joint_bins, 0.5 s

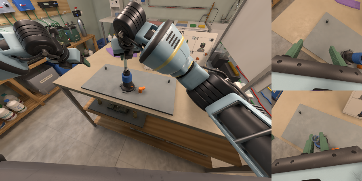R joints 108 -3 -56 78 -139 94 42, 626 81 222, 59 22 -78, 35 -94 0, 17. L joints 124 59 -84 112 -117 80 60, 594 312 192, 63 8 -77, 11 -99 -2, 80. Torso joints 394. Camera 198 4 446, 67 3 -74, 5 -100 0

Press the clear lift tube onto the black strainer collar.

124 129 125 130 126 125 129 0 128 128 128 128 128 128 128 185 128
